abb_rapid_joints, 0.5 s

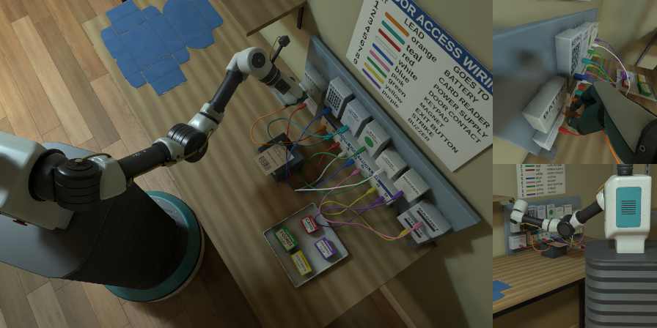R joints 47 25 54 -30 -90 118, 549 -602 164, 40 -34 -85, -61 -79 3, 2, tips 15 33 124, 16 56 125, 6 45 63, -10 43 55, -22 42 51. Torso joints 387. Base. Camera -108 -664 1216, 33 15 -93, 29 -95 -5
MoveAbsJ [46.9,24.6,54.0,-30.5,-89.7,118.4], vmax, fine, tool0;
g_MoveTo 2.5;
Set_thumb [15.4,33.2,124.5];
Set_index [16.0,56.2,125.2];
Set_middle [6.1,45.1,62.7];
Set_ring [-10.1,43.4,55.4];
Set_little [-21.7,41.6,50.5];
Set_torso [386.6];
Set_base [0.0,0.0,0.0];

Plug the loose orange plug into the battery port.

MoveAbsJ [49.4,24.1,50.0,-31.1,-90.7,125.0], vmax, fine, tool0;
g_MoveTo 0.0;
Set_thumb [16.7,47.7,119.7];
Set_index [17.7,43.1,120.3];
Set_middle [6.0,45.2,62.7];
Set_ring [-10.2,43.7,55.2];
Set_little [-21.0,40.8,51.2];
Set_base [0.1,0.0,0.0];
